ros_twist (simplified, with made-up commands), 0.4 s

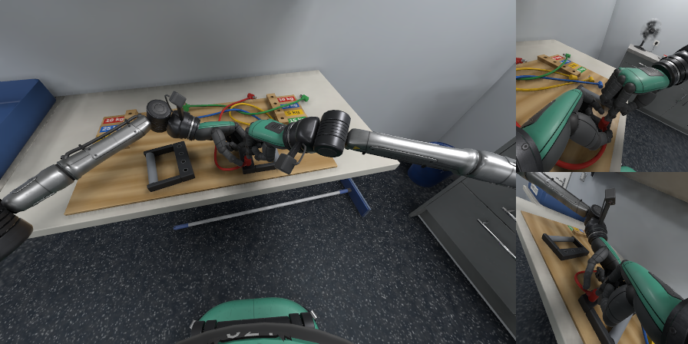R 480 -12 64, 17 32 -93, 67 66 35, 0, tips 21 44 81, 17 48 125, 6 43 75, -10 40 66, -22 39 60. L 486 2 55, -57 -59 -57, -72 69 1, 20, tips 15 -22 124, 15 -72 126, 7 -43 74, -10 -41 65, -22 -39 59. Base. Camera 133 -5 437, 61 -5 -79, -7 -100 1

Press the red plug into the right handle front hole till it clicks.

right_twist: {linear: {x: 0.002, y: 0.004, z: 0.058}, angular: {x: 0.00, y: 0.00, z: 0.00}}
right_gripper: {position: 0.000}
right_thumb: {thumb_x: 0.000, thumb_y: 0.000, thumb_z: 0.000}
right_index: {index_x: 0.001, index_y: -0.005, index_z: -0.002}
right_middle: {middle_x: 0.000, middle_y: 0.000, middle_z: 0.000}
right_ring: {ring_x: 0.000, ring_y: 0.000, ring_z: 0.000}
right_little: {little_x: 0.000, little_y: 0.000, little_z: 0.000}
left_twist: {linear: {x: 0.076, y: 0.095, z: 0.097}, angular: {x: 0.06, y: -0.05, z: -0.02}}
left_gripper: {position: 0.021}
left_thumb: {thumb_x: 0.000, thumb_y: 0.000, thumb_z: 0.000}
left_index: {index_x: 0.000, index_y: 0.000, index_z: 0.000}
left_middle: {middle_x: 0.000, middle_y: 0.000, middle_z: 0.000}
left_ring: {ring_x: 0.000, ring_y: 0.002, ring_z: 0.004}
left_little: {little_x: 0.000, little_y: 0.000, little_z: 0.000}
cmd_vel: {linear: {x: 0.000, y: 0.000}, angular: {z: 0.000}}
